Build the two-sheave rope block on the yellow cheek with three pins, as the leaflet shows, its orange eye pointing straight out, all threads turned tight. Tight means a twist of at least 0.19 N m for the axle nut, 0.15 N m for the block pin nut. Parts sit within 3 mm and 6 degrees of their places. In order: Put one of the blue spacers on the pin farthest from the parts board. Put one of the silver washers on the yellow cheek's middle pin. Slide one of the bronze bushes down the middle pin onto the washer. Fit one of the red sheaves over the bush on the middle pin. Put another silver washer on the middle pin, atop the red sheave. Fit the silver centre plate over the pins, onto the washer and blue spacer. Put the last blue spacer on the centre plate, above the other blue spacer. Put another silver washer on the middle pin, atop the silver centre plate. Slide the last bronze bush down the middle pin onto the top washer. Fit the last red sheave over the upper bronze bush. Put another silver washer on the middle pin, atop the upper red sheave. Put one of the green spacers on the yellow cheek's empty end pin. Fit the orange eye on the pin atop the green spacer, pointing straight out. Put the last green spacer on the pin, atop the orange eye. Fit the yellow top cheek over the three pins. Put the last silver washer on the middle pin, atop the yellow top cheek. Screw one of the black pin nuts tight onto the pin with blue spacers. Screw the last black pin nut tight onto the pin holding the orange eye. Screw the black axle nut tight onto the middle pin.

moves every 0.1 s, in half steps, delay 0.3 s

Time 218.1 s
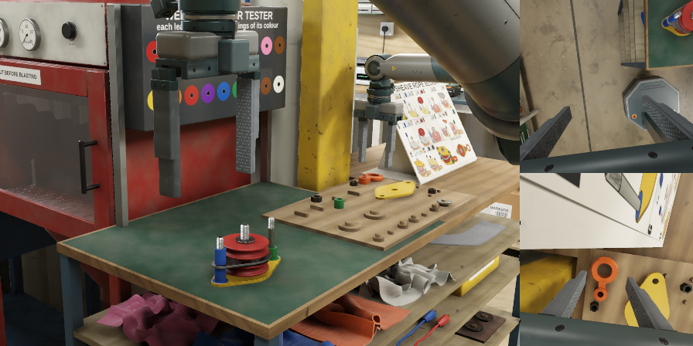C514 R578602688500600500579500439071e640529629 L489549434500600500556500583128e517477354

R501510506500492500500
R501518508500490498500
R501526508500488498500
R501534506
R503542505
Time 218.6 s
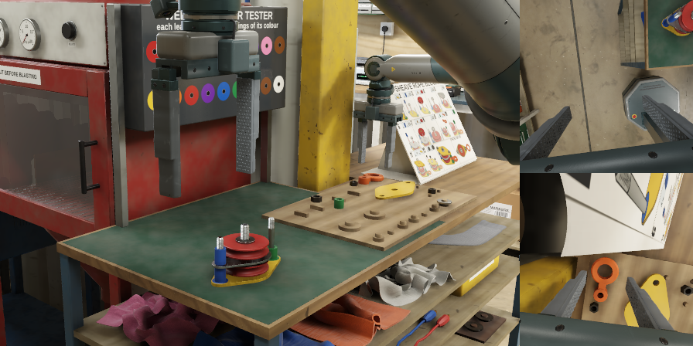C514 R578604689500600500581500442071e639530629 L489549434500600500556500583128e517477354

R502542500
R502538498
R502526498
hold
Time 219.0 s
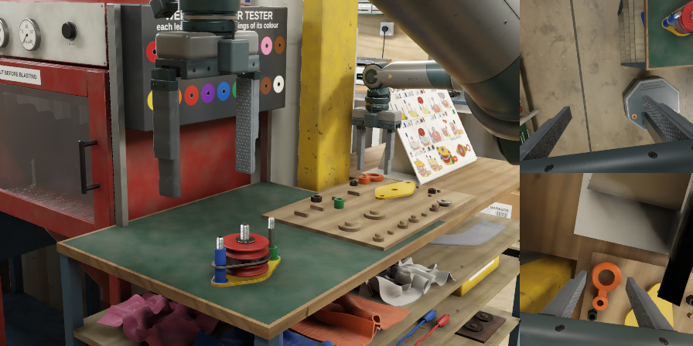C514 R578610691501600500583499445071e636533629 L489549434500600500556500583128e517477354

hold
R502500498500500500477
R503498496
hold
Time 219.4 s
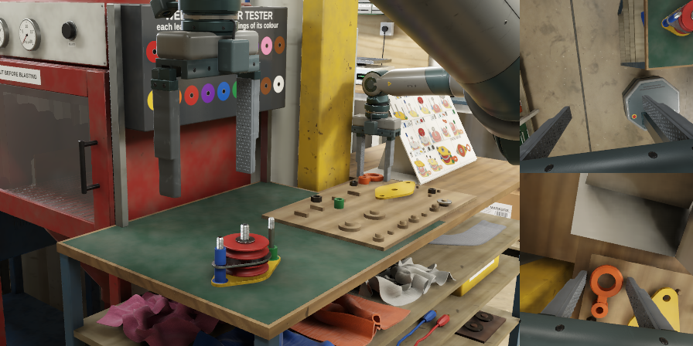C514 R578614691501600500583499445071e636535628 L489549435500600500556500583128e517477354

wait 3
R502482498
R500462498
R499428496
R496402489
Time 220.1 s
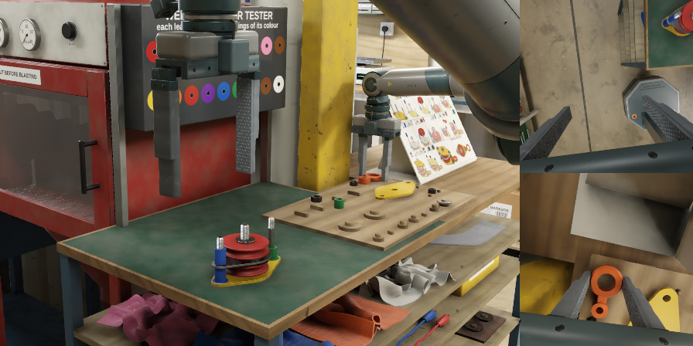C514 R578614691501600500583499445057e636535628 L489549435500600500556500583128e517477354

R489384470
R479384448
R466398417500500502500e530452503 Le497498504
R454420391
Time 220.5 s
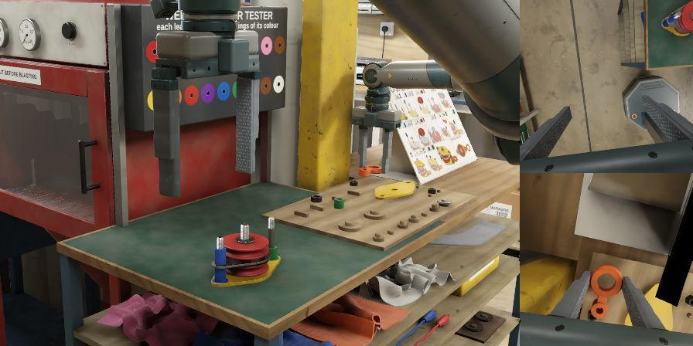C514 R578604690501600500583499445057e638529629 L489549435500600500556500583128e517477354

R443446369
R438466355
R433482348
R431492344
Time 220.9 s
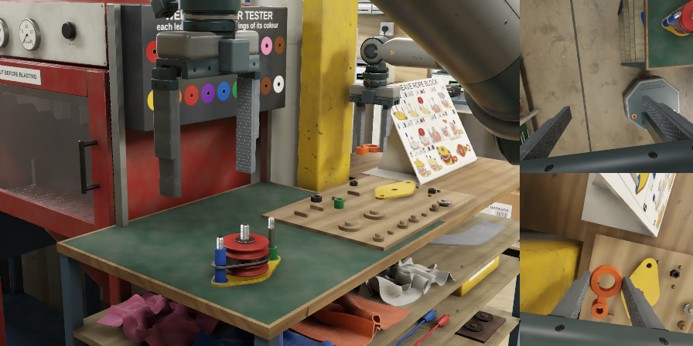C514 R573589680500600501583500445057e643523630 L489549435500600500556500583128e517477354

R430496342
R430498340e454500496
R430498340e444498494
R430498340e434498493
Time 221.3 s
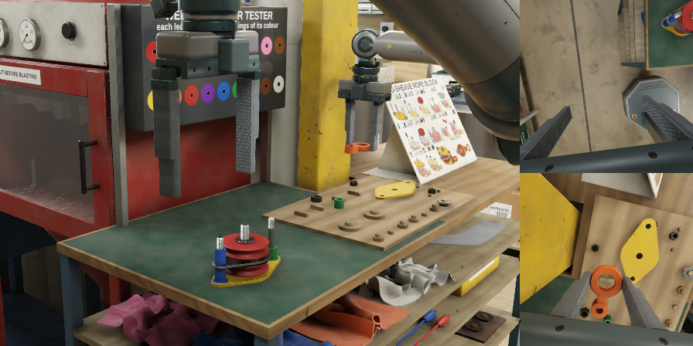C514 R562585654500600501583500445057e643522630 L489549435500600500556500583128e517477354

R430498340e427498489 Le497498504
R432498340e419500486
R432498342e408496480
R431496344498498502500
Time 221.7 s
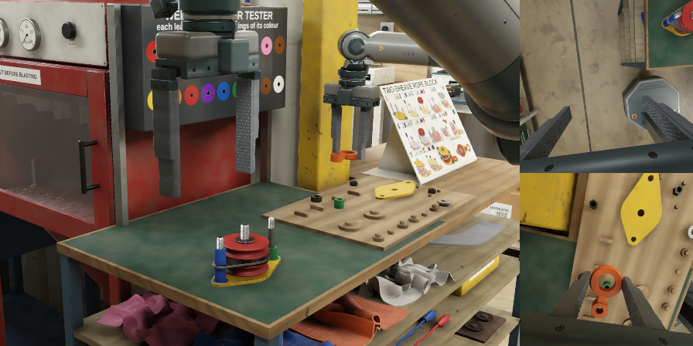C514 R551585629501600501583500445057e634522629 L488549434500600500556500583128e517476354

R431496344
R431496344
R431496344
R433498346
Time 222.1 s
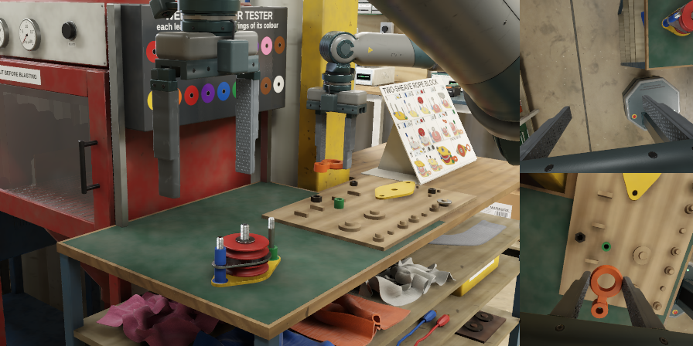C514 R540586604500600501584500445057e620521625 L488549434500600500556500583128e517477354

R435498349
R438500355
R442504364e393498435
R448508377
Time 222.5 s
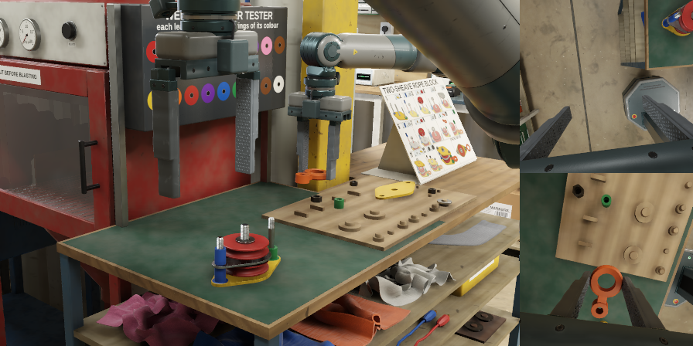C514 R528586580500600501584500445057e601521618 L488549434500600500556500583128e517477354

R458512401
R470514428
R485510459
hold
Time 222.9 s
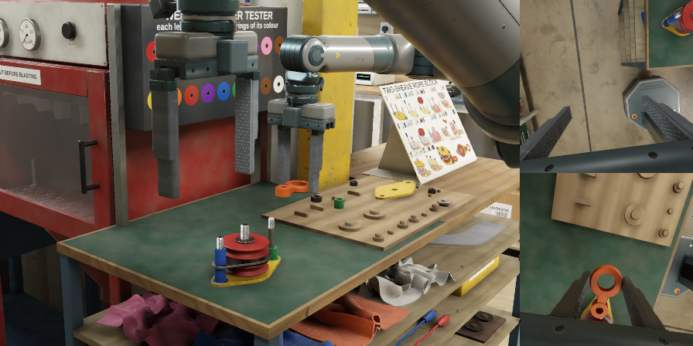C514 R519587558500600501584500445057e586521608 L488549434500600500556500583128e517477354

R501500494
hold
hold
hold
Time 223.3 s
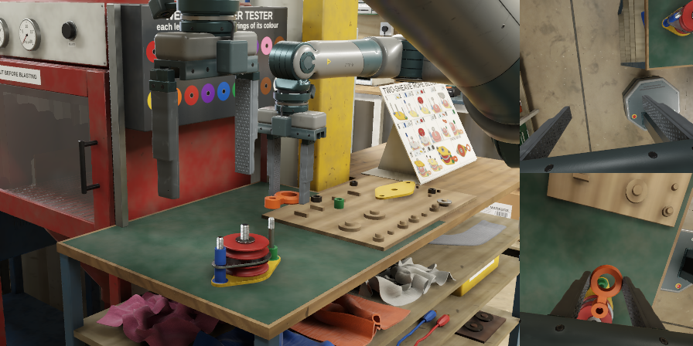C514 R516589551500600500584500445057e582522605 L488549434500600500556500583128e517477354

R502496500
hold
R504496503
R505496505
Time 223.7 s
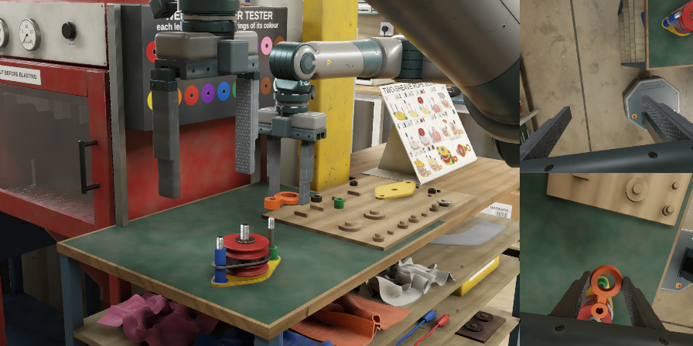C514 R515589551500600500584500445057e582522605 L488549434500600500556500583128e517477354

hold
R504496503
hold
hold
R502510498
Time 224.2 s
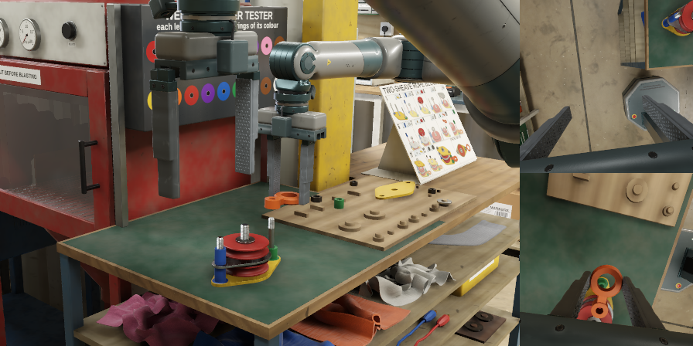C514 R516589552500600500584500445057e582522605 L488549434500600500556500583128e517477354

R502522498500500502500
R502530498
R502528500
R502524500
R502520500
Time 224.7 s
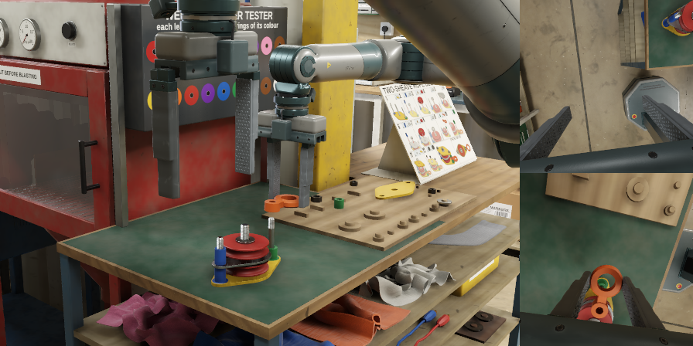C514 R515592551500600500584501446057e582524605 L488549434500600500556500583128e517477354

hold
hold
R504498501
hold
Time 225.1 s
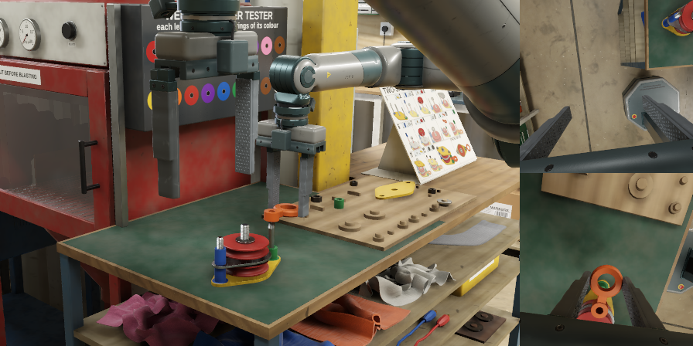C514 R515596551500600500584501445057e582526605 L488549434500600500556500583128e517477354

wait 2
R502512500
R502528500
R502548500
R502558500
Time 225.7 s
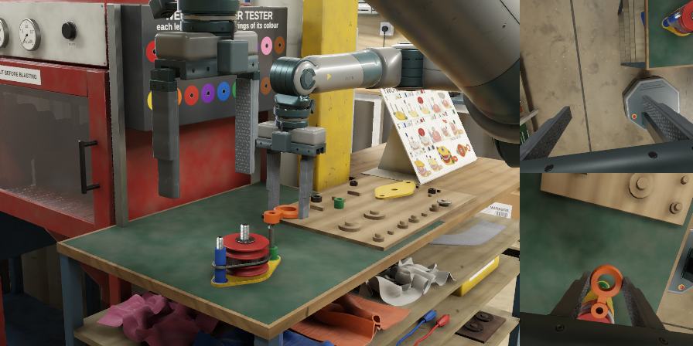C514 R515596551499600500584501445057e582527605 L488549434500600500556500583128e517477354

R504556501
R504548499500498500511
R504530499
hold
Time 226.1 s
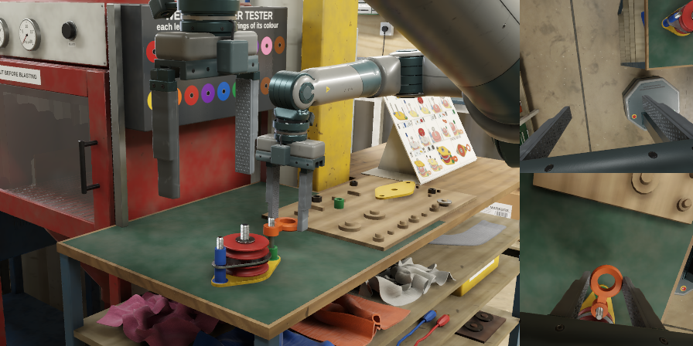C514 R515605551500600500584500445057e582532605 L488549434500600500556500583128e517477354

hold
hold
hold
R502482500
